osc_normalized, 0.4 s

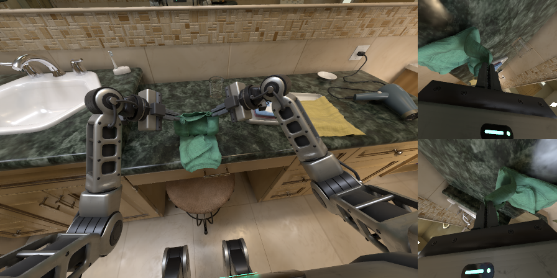R 524 -74 118, 41 65 -63, -76 -13 -63, 4. L 516 65 116, 47 -62 -63, 77 -6 63, 3. Base. Head -6 48. Camera 118 -8 432, 67 -7 -74, -10 -99 0

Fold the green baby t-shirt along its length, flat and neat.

[0.227, 0.012, -0.036, -0.011, 0.224, -0.008, 0.95, 0.222, 0.011, -0.034, -0.007, 0.225, 0.001, 0.94, 0.000, 0.000, 0.000, 0.000, 0.000]
